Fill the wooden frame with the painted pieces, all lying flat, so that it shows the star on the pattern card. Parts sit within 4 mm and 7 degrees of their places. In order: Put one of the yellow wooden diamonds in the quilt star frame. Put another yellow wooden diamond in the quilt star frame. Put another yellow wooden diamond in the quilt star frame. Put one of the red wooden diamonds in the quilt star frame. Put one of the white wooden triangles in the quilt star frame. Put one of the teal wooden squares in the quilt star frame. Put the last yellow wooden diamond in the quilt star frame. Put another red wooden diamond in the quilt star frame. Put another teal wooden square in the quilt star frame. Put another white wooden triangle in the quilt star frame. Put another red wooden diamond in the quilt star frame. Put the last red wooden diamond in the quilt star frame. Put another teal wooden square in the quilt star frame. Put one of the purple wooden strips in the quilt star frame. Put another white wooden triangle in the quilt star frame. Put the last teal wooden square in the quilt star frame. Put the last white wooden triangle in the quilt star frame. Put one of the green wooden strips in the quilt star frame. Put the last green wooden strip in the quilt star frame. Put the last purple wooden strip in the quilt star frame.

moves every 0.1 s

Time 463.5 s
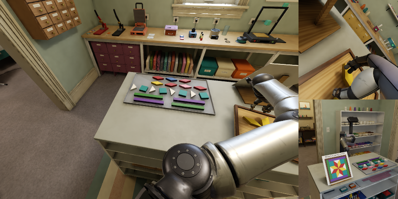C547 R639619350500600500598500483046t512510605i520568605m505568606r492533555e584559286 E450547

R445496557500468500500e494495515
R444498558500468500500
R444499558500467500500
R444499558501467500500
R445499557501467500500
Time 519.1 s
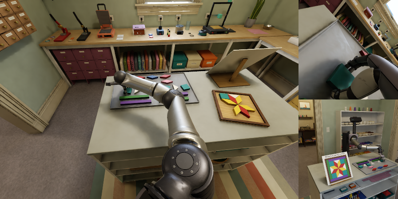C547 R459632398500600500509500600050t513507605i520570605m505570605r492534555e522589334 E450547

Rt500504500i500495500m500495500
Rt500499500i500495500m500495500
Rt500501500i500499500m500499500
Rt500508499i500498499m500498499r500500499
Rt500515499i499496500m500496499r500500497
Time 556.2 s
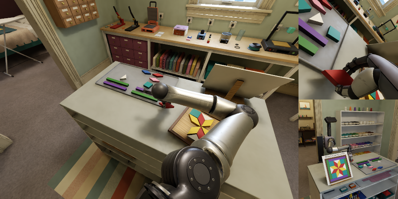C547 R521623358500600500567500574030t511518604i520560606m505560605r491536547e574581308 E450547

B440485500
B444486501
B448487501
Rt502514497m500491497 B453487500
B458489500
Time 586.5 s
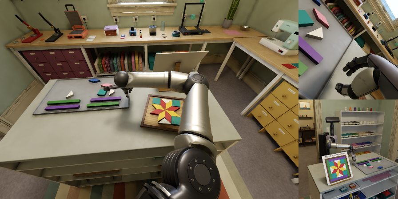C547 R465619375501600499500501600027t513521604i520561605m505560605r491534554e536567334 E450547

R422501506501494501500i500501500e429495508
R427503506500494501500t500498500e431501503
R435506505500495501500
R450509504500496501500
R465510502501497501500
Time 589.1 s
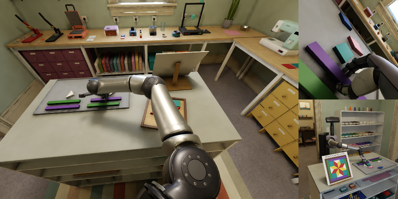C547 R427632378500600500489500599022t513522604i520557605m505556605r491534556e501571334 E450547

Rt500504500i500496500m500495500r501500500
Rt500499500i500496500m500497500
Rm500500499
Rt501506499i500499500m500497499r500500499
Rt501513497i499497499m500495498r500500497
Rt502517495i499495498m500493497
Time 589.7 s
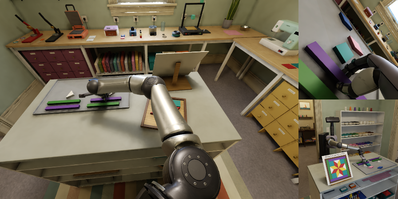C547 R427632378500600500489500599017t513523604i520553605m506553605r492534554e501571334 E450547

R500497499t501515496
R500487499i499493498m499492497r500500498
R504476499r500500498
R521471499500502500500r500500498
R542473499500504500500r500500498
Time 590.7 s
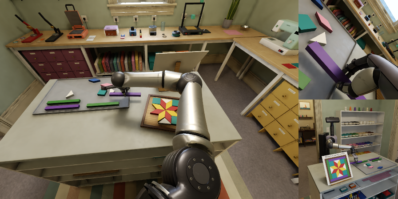C547 R463621379499600500499500600017t513524604i520553605m505553605r492534549e533568334 E450547

R583499499500507500500
R584499499500506499500
R583499499500506499500
R583500499499507499500r500501500
R581501499500507500500
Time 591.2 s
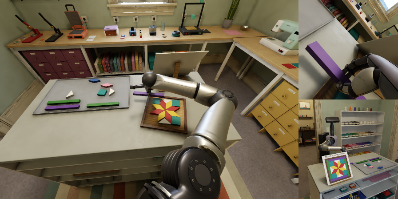C547 R499622380499600500509500600017t513524604i520553605m505553605r491535547e562576321 E450547

R577502499500506500500
R570502500500505499500
R556504500500505499500
R541505500
R523504500
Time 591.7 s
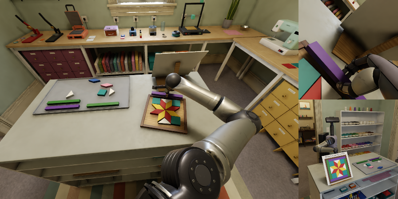C547 R525623380500600500516500599017t513524604i520553605m505553605r491536547e576584305 E450547

hold
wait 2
R499499499
hold
R499501499
R498504500501499499500
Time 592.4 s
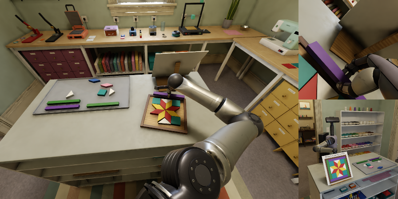C547 R527624380500600500516500599017t513524604i520553605m505553605r491536547e577584303 E450547

R498508500502499499500
R498510500
R499509498
R499505496t500514496
R499502493
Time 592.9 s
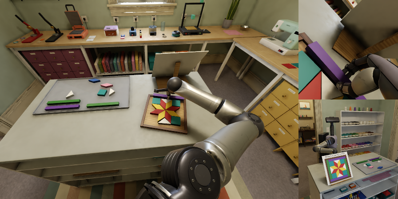C547 R526627380501600502515498599017t512524604i520553605m505553605r491536547e577585303 E450547

R498501493
R498500494
hold
R499500498
hold
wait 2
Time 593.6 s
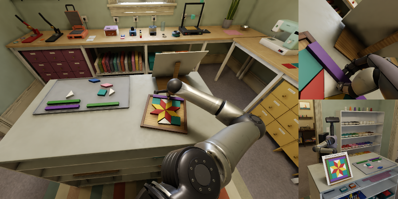C547 R526628378501600502515498599017t512524604i520553605m505553605r491536547e578585302 E450547

hold
R498499500
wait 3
R499500499
R499500498500501500500t500511497i500496499m500494498
Rt500504499i500498499m500498499
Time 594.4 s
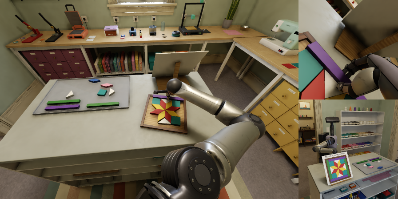C547 R526628378501600502516498599017t512524604i520553605m505553605r491536547e578585302 E450547

Rt500499500i500501500m500501500
Rt500498500i500502500m500502500
Rt500498500
Rt500498500
R499499500t500495500i500503500m500503500
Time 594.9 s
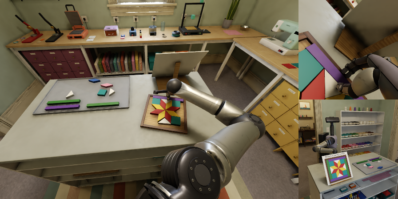C547 R526628378501600502516498599021t512522604i520555605m505555606r491536547e578585302 E450547

R499496500t500494500i500505500m500505500r500499504
R498493500i500504500
R493487501499498500500t500489500i500511500m500511500r500499505
R485482503498496501500t501487500i500514500m500514500r500499504
R471479507498493501500t501490500r500499504
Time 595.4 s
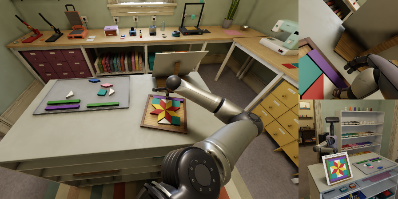C547 R523624378500600500513500599049t512508604i520570606m505570606r491534553e577584303 E450547

R456481510499490500500
R442485513500486500500t500498500
R433489515500484500500
R428493516500483500500
R426496517500482500500
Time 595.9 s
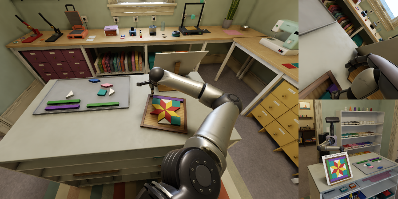C547 R497618384500600500492500600056t513505604i520573605m505573606r491534555e565578318 E450547

R426498517500482500500
R426500516501482500500
R426500516501482500500
R426500516501482501500e441486524
R427500517500482501500e439491519
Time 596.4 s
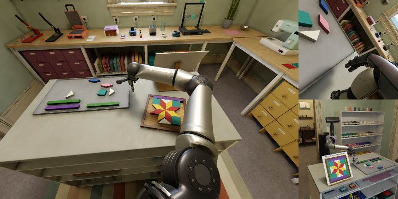C547 R466618392501600499466501594056t513505604i520573605m505573606r491534555e542569332 E450547

R428502516500483501500
R433504515501484501500
R441506513501486501500
R455509510501489501500
R468510507501492500500
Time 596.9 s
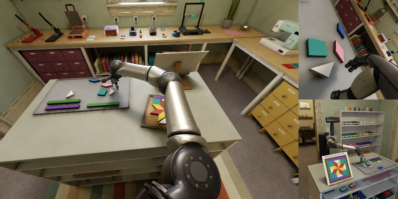C547 R441621397500600499448501585056t513505604i520573605m505573606r491534555e516568336 E450547

R483508503
R493504501501498500500
hold
hold
hold
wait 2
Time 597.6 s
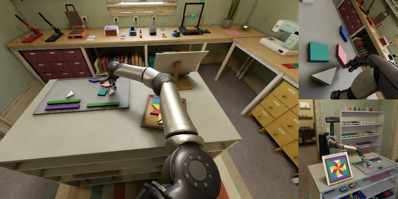C547 R437623398500600500444500583056t513505604i520573605m505573606r491534555e511569335 E450547

R501498498
hold
hold
R501499499
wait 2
B502502500
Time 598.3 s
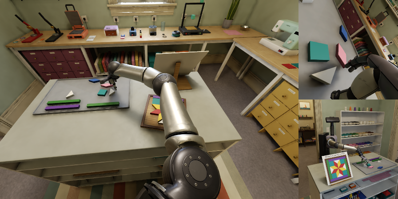C547 R437623398500600500444500583056t513505604i520573605m505573606r491534555e511569335 E450547

B508508500
B517517500
B526526500
B533534500
B539540500
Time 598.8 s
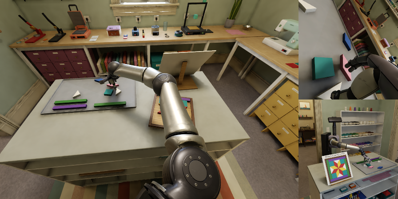C547 R437623398500600500444500583056t513505604i520573605m505573606r491534555e507569335 E450547

B544544501
B547546501
B547547500
B546546500
B543544501
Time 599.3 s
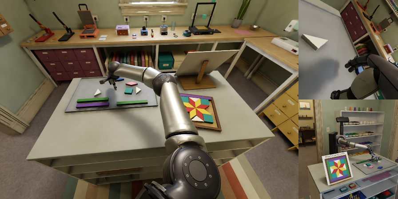C547 R437623398500600500444500583056t513505604i520573605m505573606r491534555e512569335 E450547

B538539501
B532532500
B524524500
B515515500
B506506500
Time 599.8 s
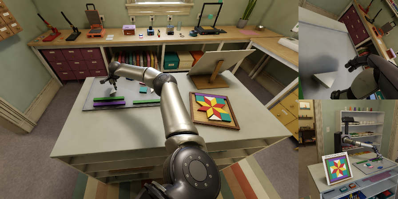C547 R438623398500600500444500583056t513505604i520573605m505573606r491534555e512569335 E450547

hold
hold
hold
hold
hold
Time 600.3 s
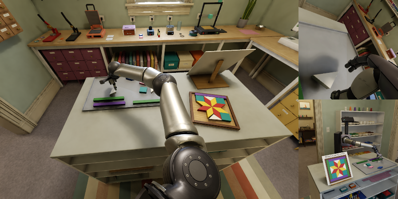C547 R437623398500600500444500583056t513505604i520573605m505573606r491534555e511569335 E450547

hold
hold
R499505499
R498512499
R497518499
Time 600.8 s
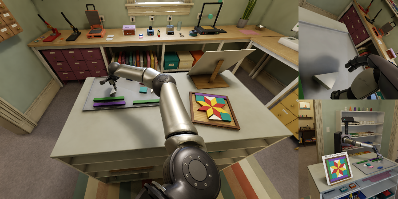C547 R437625398500600500444500583056t513505604i520573605m505573606r491534555e511570335 E450547

R499520499t500504500i500496500m500496500
R499517499t500505500i500498500m500498499
R500514498t500504500i500497500m500497500
Rt500510500i500491500m500490500
R500503498t500502500i500499500m500499500
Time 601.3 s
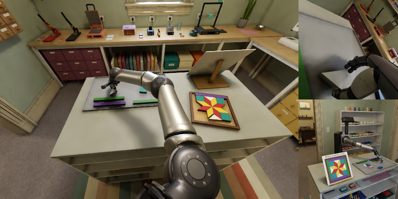C547 R436632398500600500444500583046t513510604i520569605m505568605r491534555e509573335 E450547

Rt500507500i500497500m500497500r500500499
Rt500499500i500495500m500495500r500500501
Ri500495500m500495500
Ri499500500m500495500
Rt500504500i500499500m500500499
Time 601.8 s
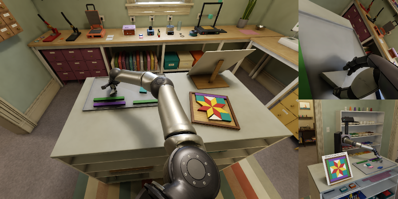C547 R436632398500600500444500583039t512512605i520565606m505562605r491534556e509573335 E450547

Rt501510499i500497499m500499499r500500498
Rt501510499i500495499m500498499
R500497499i499494499m500496499r500500497
R500487499t500507499i499493499m500495499
R503476498500501500500r500500498
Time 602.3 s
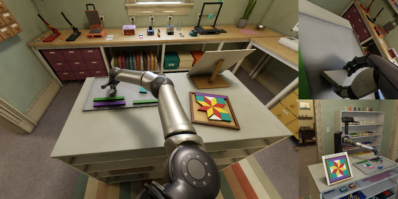C547 R437630398500600500444500583033t513516604i520564605m505559604r491534553e509573335 E450547

R517471494500509500500t500508499i499493499m500498500r500500498
R535472489500519500500t501508499r500500498
R556480485500529500500
R568487482500536500500r500500498
R575494480500540500500
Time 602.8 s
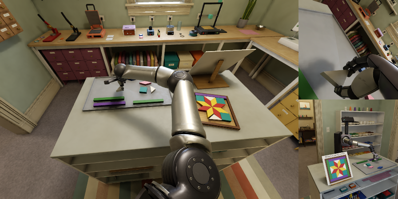C547 R456621394500600500476500597032t512516604i521564605m505558604r491534550e525566335 E450547

R576497479500542500500
R577499478500542500500r500501498
R577499479500542500500
R577499479500542499500
R578500479499542499500
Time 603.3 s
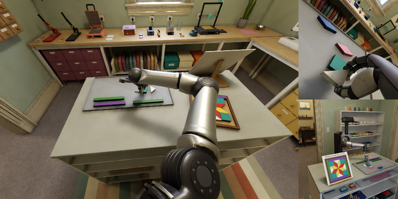C547 R489621385499600501537500593032t512516604i521564605m505558604r491535548e547569330 E450547

R578500479499542499500r500501499
R578500479499542499500
R577499479500542499500
R577500478500542499500e532517476
R577499479500543499500
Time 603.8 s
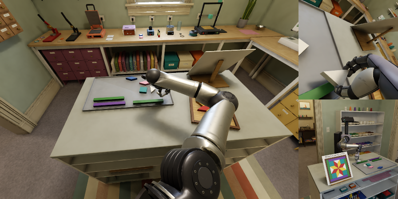C547 R522621377499600501584500554032t512516604i521564605m505558604r491536547e563577320 E450547

R578500479499543499500
R578499479499543500500e526503473
R577500479499542500500e525491473
R577499479499542499500e523481474
R577498479499542499500e519481477
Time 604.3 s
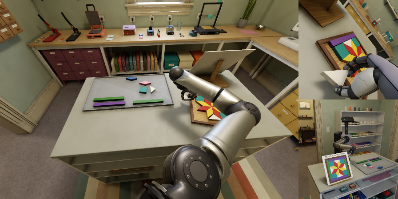C547 R555622369499600500600501494032t512516604i521564605m505558604r491536547e574578309 E450547

R577498480500542499500t502508499i498493499m501500501e516484479
R576499480500541499500
R576500479500541499500
R574501479500541500500
R569501481500538500500
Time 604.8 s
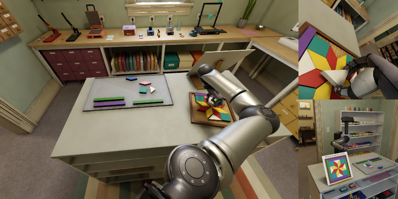C547 R589622360499600500577501436033t513516605i520564605m505558605r491536547e579574301 E450547

R562502483500534499500
R548503487500526499500
R535504490500519499500
R519503494500511499500
R508501497
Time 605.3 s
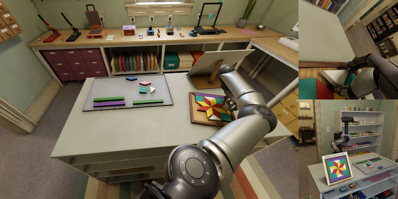C547 R606624356499600500553500415033t513516605i520564605m505558605r491536547e579575302 E450547

hold
Re496480505
Re493464508
hold
Rt500508498m500500499
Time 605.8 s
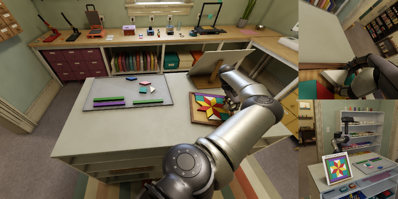C547 R607623356500600500552500414033t513516605i520564605m505558605r491536547e577566304 E450547

hold
hold
R498504499501498498500
R497508499502497496500
R497512500
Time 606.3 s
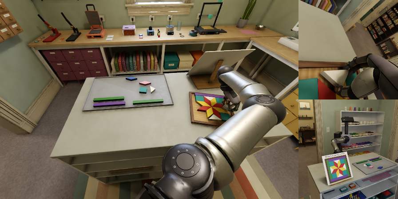C547 R606625356503600501554500416032t513516604i520564605m505559604r491536547e577565303 E450547

R497511500501498498500
R497508500
R496504499
R495500499
R495499499t500506499i499494499
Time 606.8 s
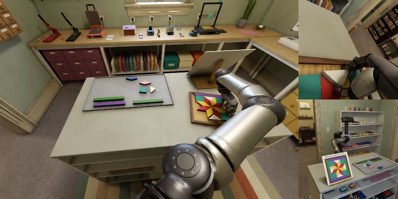C547 R605628356503600502555500416032t513516604i520564605m505559604r491536547e578566303 E450547

Rt500502500i500498500
Rt500499500i500501500m500501500
Rt500498500i500502500m500503500
Rt500497500i500503500m500504500
Rt500496500i499503500m500504500
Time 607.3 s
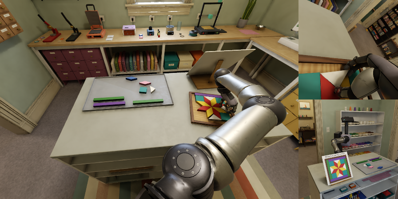C547 R605628356503600502555500416038t512514604i520567605m505562604r491536547e578565303 E450547

Rt500497500m500503500
Ri500501500m500503500r500500501
Rm500504501r500499504
Ri500499500
Rr500499505
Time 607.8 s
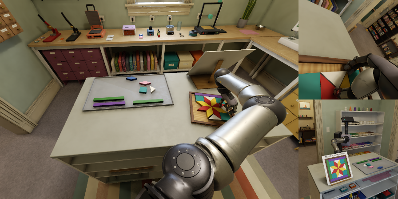C547 R605628356503600502555500416043t512512604i520568605m505566605r491535550e578565303 E450547

Rr500499504
Rr500499504
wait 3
R498499500
R497499500
hold
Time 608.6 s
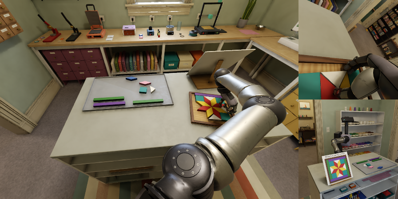C547 R605628356503600502555500416043t512511604i520567605m505567605r491534555e578565303 E450547

hold
Rm500501500
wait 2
R499496500t500496501i500504500m500504500
R498493500
R492486502499496502500t500492500i500508500m500507500
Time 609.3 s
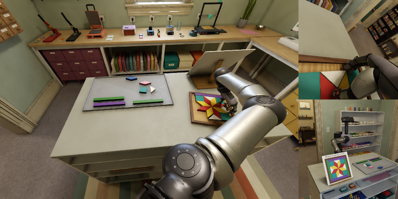C547 R604627356503600502555500416051t512508605i520571606m505571605r491534555e578565303 E450547

R483481505498490503500
R467479512498481503500e497486501
R452481518499472502500e496485502
R438486523499464501500e494487505
R429491526500459500500
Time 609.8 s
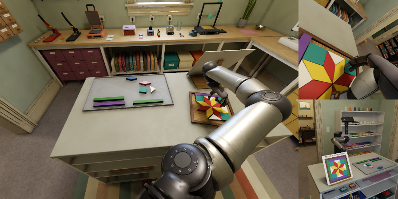C547 R587619363500600500581500441060t512503604i520576606m505575605r491534555e577560303 E450547

R425495528500457500500
R424498528500456500500
R424499528500456500500
R424499528500455500500
R424499528500456500500
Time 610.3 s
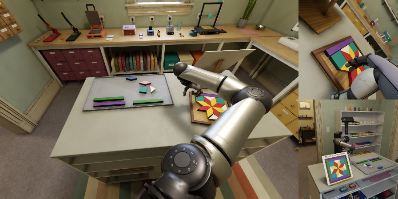C547 R555619375500600500600500504060t512503604i520576606m505575605r491534555e572563310 E450547

R424499528500456500500
R425499528501456501500
R425499528501455501500
R425499528501455500500
R425499528500456500500
